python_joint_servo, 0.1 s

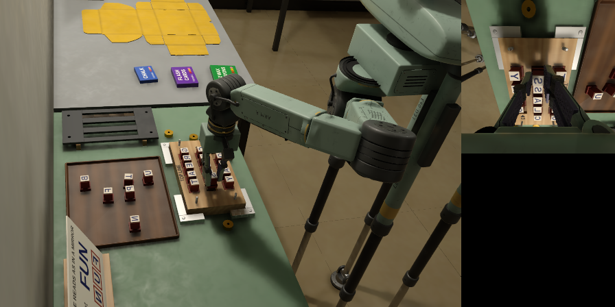R joints -71 110 87 133 73 79 -151, 571 10 77, 1 0 -100, 100 -1 1, 20. Torso joints 618. Base. Camera 881 838 879, -30 -71 -63, -95 28 14
arm.servo_j([-1.231, 1.924, 1.512, 2.328, 1.278, 1.371, -2.640])
arm.gripper.move(0.020)
torso.move(0.618)
base.move(0.000, 0.000, 0.000)

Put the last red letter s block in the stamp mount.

arm.servo_j([-1.230, 1.908, 1.521, 2.335, 1.297, 1.374, -2.648])
arm.gripper.move(0.012)
